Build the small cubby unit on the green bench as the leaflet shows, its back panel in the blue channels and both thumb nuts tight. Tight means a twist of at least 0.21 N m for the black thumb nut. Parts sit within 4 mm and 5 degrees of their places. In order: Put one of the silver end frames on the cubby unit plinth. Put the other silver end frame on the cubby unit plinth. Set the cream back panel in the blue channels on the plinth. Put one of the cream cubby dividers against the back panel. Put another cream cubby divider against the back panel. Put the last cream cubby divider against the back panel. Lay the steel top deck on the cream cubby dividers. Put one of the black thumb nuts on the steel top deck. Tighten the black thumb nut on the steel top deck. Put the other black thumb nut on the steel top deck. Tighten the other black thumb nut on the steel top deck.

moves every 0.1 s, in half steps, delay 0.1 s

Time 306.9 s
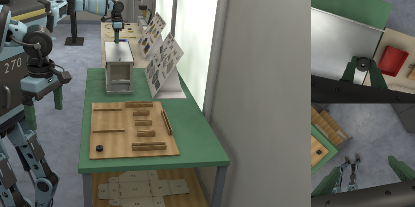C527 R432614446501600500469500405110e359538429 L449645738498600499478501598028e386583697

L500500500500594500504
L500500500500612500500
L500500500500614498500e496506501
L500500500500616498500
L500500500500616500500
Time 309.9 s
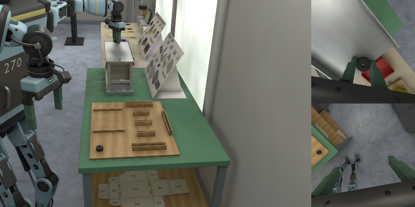C527 R432613446501600500469500405110e359538429 L449645738498600499432499574028e386586697

L500500500
L500500500500500500510
L500502500500500500509
L500502500500484500512
L500502500500442500500
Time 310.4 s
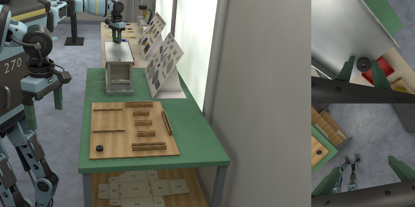C527 R432614446501600500469500405110e359538429 L449645738498600499432499574037e385586697

L500500500500406500500
L500500500500394500500
L500500500500394500500e498502500
L500500500500394500500
L500500500500394500500
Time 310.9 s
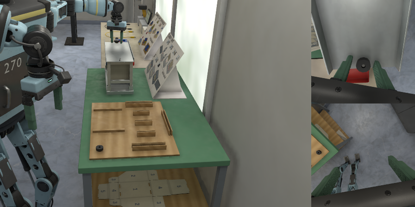C527 R432614446501600500469500405110e359538429 L449645738498600499400498502047e385585697

L500500500500394500500
L500500500500394500500e500504500
L500500500500392500500
L500500500500392500500
L500500500500394500500
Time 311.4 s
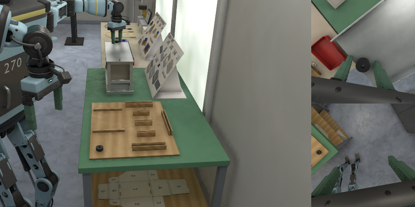C527 R432614446501600500469500405110e359539429 L449645738498600499446498416047e386585697

L500500500498394500500
L500500500498394500500
L500500500500392500500e502504502
L500500500500394500500
L500500500500394500500
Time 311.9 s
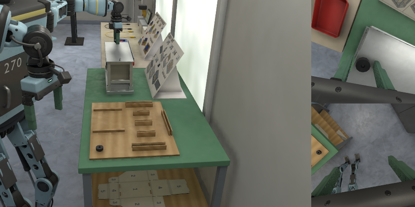C527 R432614446501600500469500405110e359538429 L449645738498600499543500410047e386585697

L500502500500394502500
L500500500500410500475
L500500500500452500500
hold
hold
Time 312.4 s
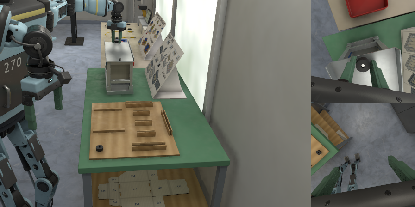C527 R432614446501600500469500405110e359538429 L449645738498600499595502470029e386584697

L500500500500518500500
L500500500500560500493
L500500500500596500504e498508500
L500502500500610500500
L500502500500612500500
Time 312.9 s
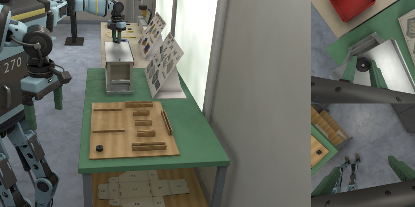C527 R432614446501600500469500405110e359538429 L449645738498600499575501434028e386585697

L500502500500610500500
L500502500500610500500
L500502500500612500500
L500502500500612500500e498504500
L500502500500612500500
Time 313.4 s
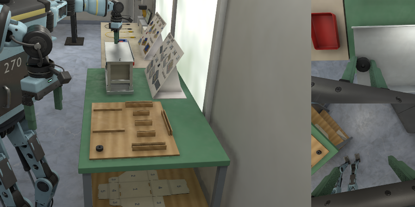C527 R432614446501600500469501405110e359538429 L449645738498600499480499402028e386584697

L500502500500612500500
L500502500500612500500
L500502500500610500500e498504500
L500502500500612500500
L500502500500596500500
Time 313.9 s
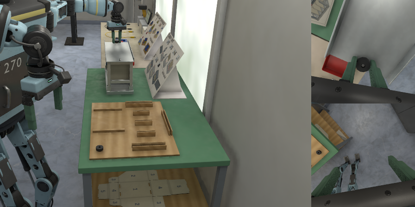C527 R432614446501600500469500405110e359538429 L449645738498600499405498470028e386585697

L500502500500552500500
hold
L502502500500504500500
hold
L500502500500502500523
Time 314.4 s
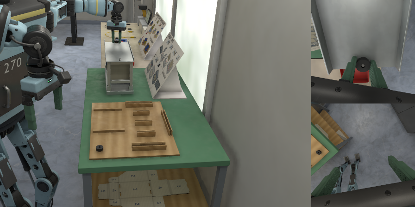C527 R432614446501600500469501405110e359538429 L449645738498600499401498512029e386585697

hold
hold
hold
L500494500
L500474498
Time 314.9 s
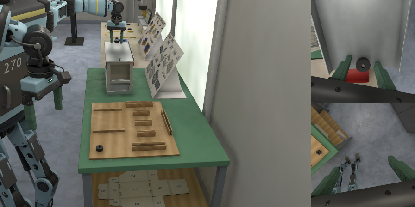C527 R432614446501600500469500405110e359538429 L449645738498600499401498513052e385585697

L502456488
L503452466
L502456443e469500500
L503462419
L506470401498498500500
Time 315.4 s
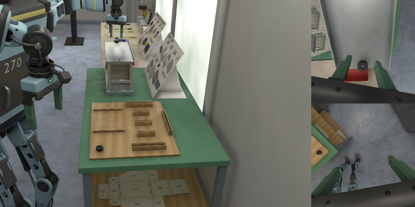C527 R432614446501600500469500405110e359538429 L449634729498600500401498513052e381584697

L506480393498492500500
L505488391500486500500
L505496389498478502500e490504500
L505500389498470502500e496506501
L505504389498468500500e506504501
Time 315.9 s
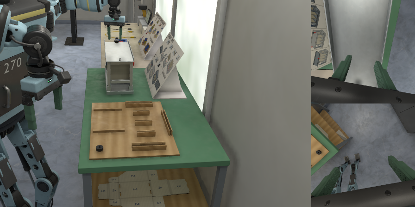C527 R432613446501600500469500405110e359538429 L450630700498600500400498500052e375583697

L505508389498466500500e512502501
L505512389498466502500e522500501
L503514388498466502500e531500500
L503514388498466500500e539502500
L505518391498466500500e549504500
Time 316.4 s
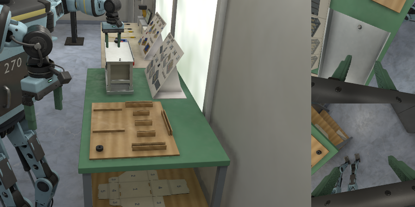C527 R432614446501600500469500405110e359538429 L451633670498600501405498468052e379584697

L504520393498466500500
L504522393498466502500
L503524390498466502500
L503524390498466500500
L502526392500466500500
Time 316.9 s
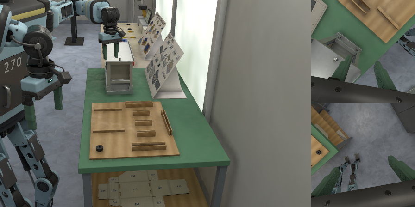C527 R432614446501600500469500405110e359538429 L451638640498600501420499440052e396584695

L502528394500466500500
L502528394498466500500
L502530394498466500500
L502532394498464500500e601522437
L501532396500464500500
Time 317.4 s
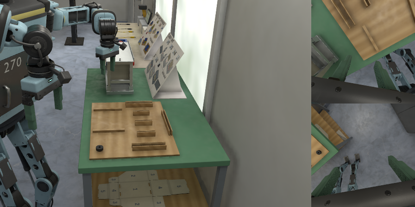C527 R432613446501600500469500405110e359538429 L452646611499600502443501418052e424590684

L503532396500466500500
L501532396498466500500
L501534398498466500500
L501536396498466500500
L501536396498466500500e553530401
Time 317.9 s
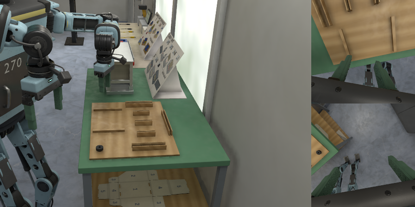C527 R432613446501600500469500405110e359538429 L452656582500600503473502404052e448598661

L501536398500466500500e544528399
L501536398500466500500e534532397
L501538398498468500500e523534399
L503540398498468500500e515532399
L503538396498466500500
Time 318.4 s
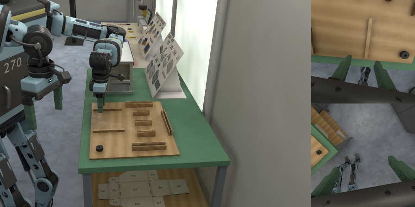C527 R432614446501600500469500405110e359538429 L452666554500600503505503400052e459607632

L501536396500466500500
L503536398500468500500
L504534403498470498500
L504528411498476498500
L504520431498486500500e487506434
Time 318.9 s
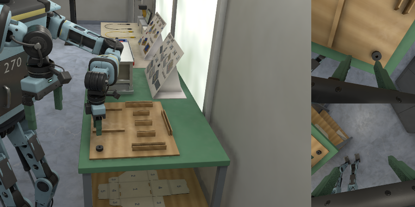C527 R432614446501600500469500405110e359538429 L452676526500600503534503406052e458615603

L503512456498492500500
L504504480
hold
hold
hold
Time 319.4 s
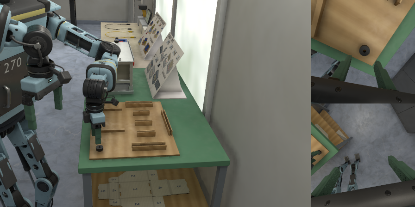C527 R432613446501600500469500405110e359538429 L453678517500600502539502408052e455616593

L500500500
hold
L502506500
L507520504
L511534504
L511546504500498500500
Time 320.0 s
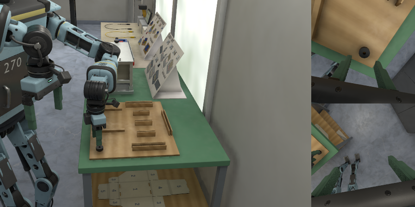C527 R432614446501600500469500405110e359538429 L454681518500600502539502408052e455617593

L507548504
L504540501
L502526500
L500512500
hold
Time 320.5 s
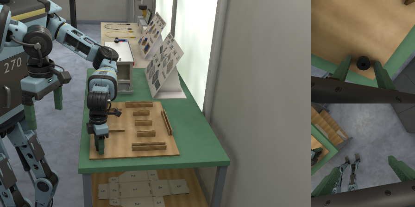C527 R432614446501600500469500405110e359538429 L455691518500600502540502408052e453622593

hold
L500500500500500500466
hold
hold
hold
hold
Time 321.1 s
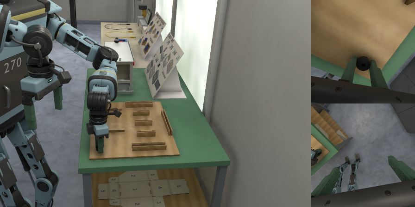C527 R432614446501600500469500405110e359538429 L455691518500600502540502408028e453622593

hold
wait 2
L500478502
L500456508
L502442527500498500500e520468531
L501438551502494500500
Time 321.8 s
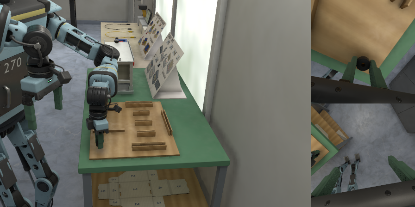C527 R432613446501600500469501405110e359538429 L455685520500600502540502408028e454620594

L503440572500486500500
L504448587500476502500
L505454595502468502500
L502458597502466500500e503478593
L502460597502466500500e498476596
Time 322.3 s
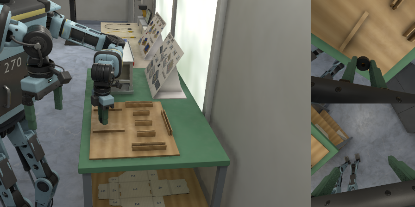C527 R432614446501600500469501405110e359538429 L456670541500600502558502418028e459614615

L504462599500464500500e490478596
L504466599500464502500e482480596
L504466599502464502500e476478595
L504466599502464500500e468476593
L504468599500464500500e462474594
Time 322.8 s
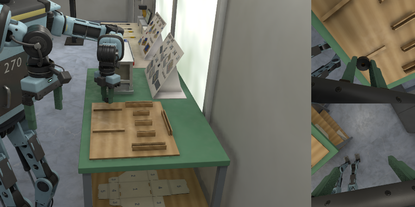C527 R432614446501600500469501405110e359538429 L458660568500600502582502442028e455608642

L504468599500466500500e454470593
L502470598502466502500
L504466599500464500500
L501472600500464500500
L501470600502466500500
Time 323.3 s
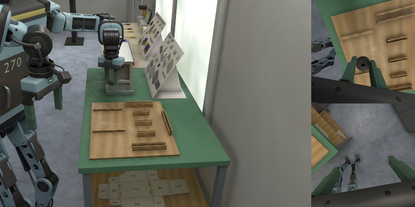C527 R432614446501600500469501405110e359538429 L459651596499600501596501473028e442600668

L504470599502466500500
L504472599500466500500
L503474601500464502500
L501474600500464500500
L501476600502466500500
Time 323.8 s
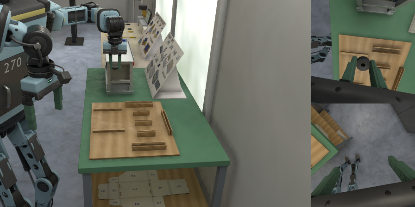C527 R432614446501600500469501405110e359538429 L460643623498600501600502507028e420590686

L503478601502466500500
L503480601500466500500
L502484598500466500500e433484519
L501490592500468500500
L501496574500476500500
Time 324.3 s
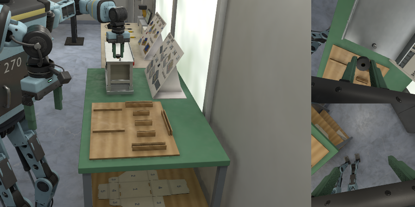C527 R432613446501600500469501405110e359538429 L460638651498600500592502539028e400583694

L501500551502484500500
L501500527502492500500
L500500508
hold
hold
L506506491
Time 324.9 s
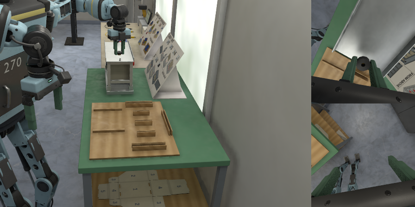C527 R432614446501600500469501405110e359538429 L460637660498600501588502548028e393581696

L512514482
L509518486
L503516495
L500514498
L500512500
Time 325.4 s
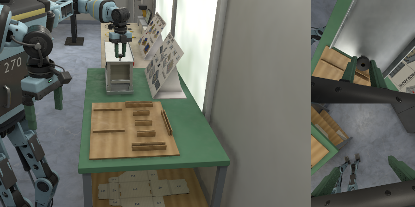C527 R432614446501600500469500405110e359538429 L462641658498600501588502548028e396582695

hold
L500502500
hold
hold
L500504500
L500510500500508500500
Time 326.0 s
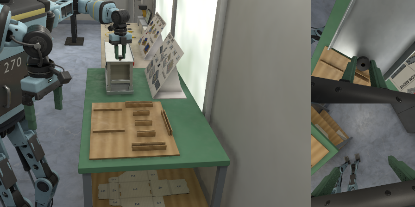C527 R432613446501600500469500405110e359538429 L462643658498600501588502548028e396582695

L500508500500548500500
L502502500500590500500
L502502500500608500500
L502502500500612500500
L502502500500612500500e500506500
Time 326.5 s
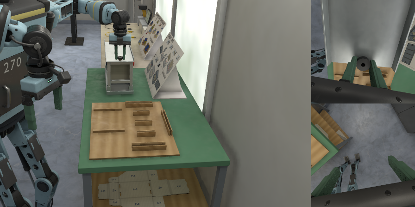C527 R432614446501600500469501405110e359538429 L462644658498600501600502494028e396581695

L502502500500614500500
L502502500500614500500
L502502500500614500500
L502502500500612498500
L502502498500612498500
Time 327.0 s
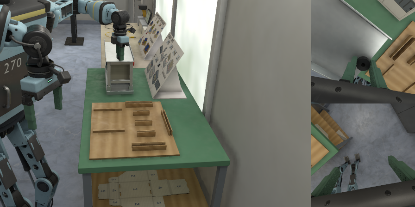C527 R432613446501600500469501405110e359538429 L462644658498600501542502409028e396581695

L502502498500614500500e502506500
L502502498500614500500
L502502498500614498500
L502502498500612498500
L502502498500614500500
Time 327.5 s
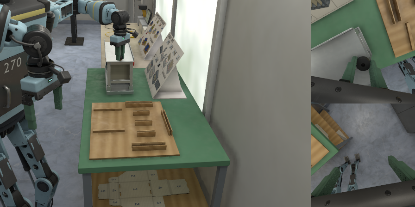C527 R432613446501600500469500405110e359538429 L462644658498600501441499419028e396582695

L502502498500614500500e502506500
L502504498500614498500
L502502498500612498500
L502504498500612500500
L502504498500612500500
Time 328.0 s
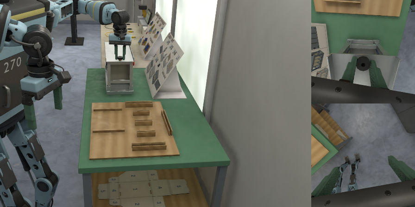C527 R432613446501600500469500405110e359538429 L462644658498600501401498513028e396582695

L500504498500614498500
L500504498500614498500e496506501
L500504498500614500500
L500504498500614500500
L500504498500612500500
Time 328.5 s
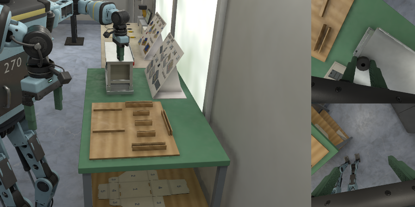C527 R432614446501600500469500405110e359538429 L462644658498600501464498593028e396582695

L500504498500604500500
L500504498500566500500
L500502500500524500500
hold
hold
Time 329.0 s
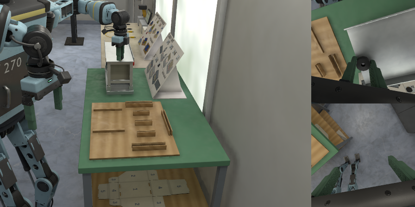C527 R432614446501600500469500405110e359538429 L462644658498600501534500594028e396582695

L500502498500500500510
L500500498500492500519
L500500500500452500500
L500500500500408500500e498504502
L500500500498386500500
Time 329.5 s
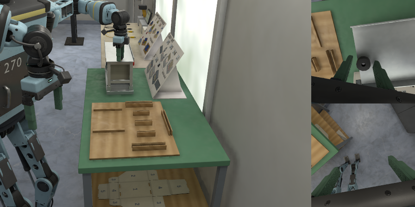C527 R432613446501600500469500405110e359538429 L462644658498600501509499600047e396581695

L502500500500384500500
L500502502500384500500
L500500500500384500500
L500498500500384500500e500504500
L500500500500384500500
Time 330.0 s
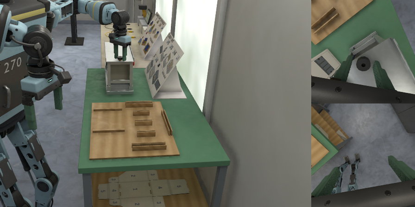C527 R432613446501600500469500405110e359538429 L462644658498600501415498553047e396581695

L500500500500384500500
L500500500500384500500
L500500498498384500500
L500500498498386500500e498506502
L500500500500384502500
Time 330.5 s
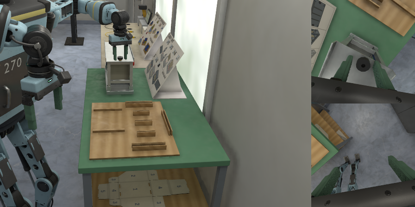C527 R432614446501600500469500405110e359538429 L462644658499600501415499447047e396581695

L500500500500384502500
L500502500500384500500
L500500500500384500500
L500500500500384500500
L500500500498384500500e496504501
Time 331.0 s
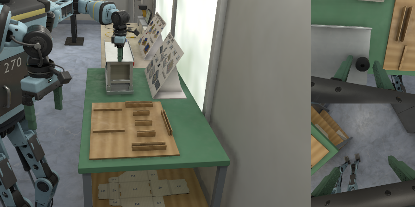C527 R432614446501600500469500405110e359538429 L462644658498600501509501400047e396581695

L500500500498384500500
L500500500500384500500
L500498500500384500500
L500500500500384500500
L500502500500384500500
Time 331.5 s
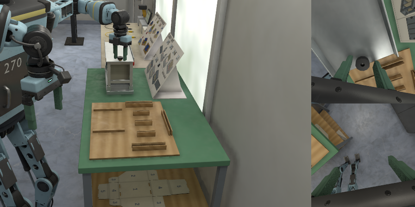C527 R432613446501600500469500405110e359538429 L462644658498600501593502464047e396581695

L500500500498386500500e500506500
L500500500498384500500
L500500500500392500475
L500502500500434502500
L500500500500478500500
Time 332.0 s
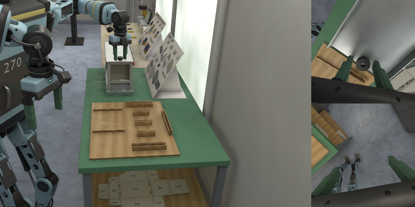C527 R432614446501600500469500405110e359538429 L462644658498600501579501561037e396582695

L500500500
L500500500500508500500
L500500500500548500500
L500500500500594500500
L500500500500614498500
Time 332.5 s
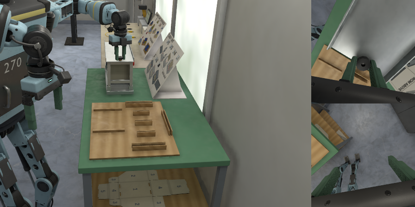C527 R432613446501600500469500405110e359538429 L462644658498600500590502543028e396581695

L502500500500616498500e500506500
L502500500500616500500
L502500500500616498500
L502500500500616498500
L502500500500616498500
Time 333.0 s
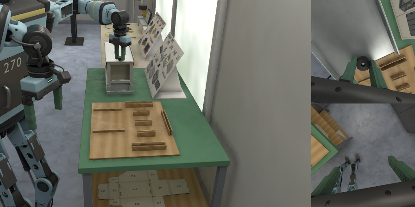C527 R432613446501600500469501405110e359538429 L462644658498600501579502438028e396582695

L504500501500616498500
L504500501500616498500e500506500
L504500499500616498500
L504500499500616498500
L504500499500616498500
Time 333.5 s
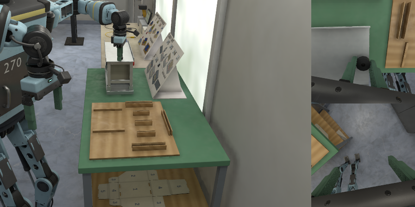C527 R432613446501600500469500405110e359538429 L462644658498600501480500402028e396582695

L504500499500616500500
L502500498498616500500
L502500498498618498500e496504501
L503500496500616498500
L503500496500616500500
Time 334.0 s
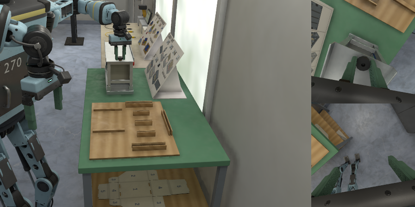C527 R432614446501600500469500405110e359538429 L462644658498600501403498474028e396582695

L503500496498616500500
L503500496498618500500
L501500496500618500500e502508500
L500500498500616500500
L500500498498616500500
